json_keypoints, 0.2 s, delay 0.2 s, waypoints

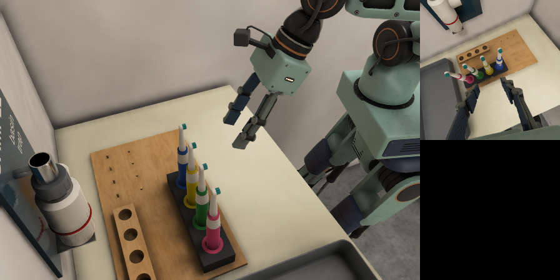R 452 184 259, 43 5 -90, 12 -99 0, 60. Base. Camera 557 667 721, -7 -70 -71, -99 10 0
{"arm": {"points": [399.9, 177.8, 367.0, 446.8, 223.8, 259.0, 456.5, 144.5, 258.9]}, "base": [0.0, 0.0, 0.000]}

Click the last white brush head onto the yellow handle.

{"arm": {"points": [370.0, 163.0, 387.9, 408.4, 229.1, 279.5, 431.9, 118.6, 279.3]}, "base": [0.2, -0.1, 0.000]}
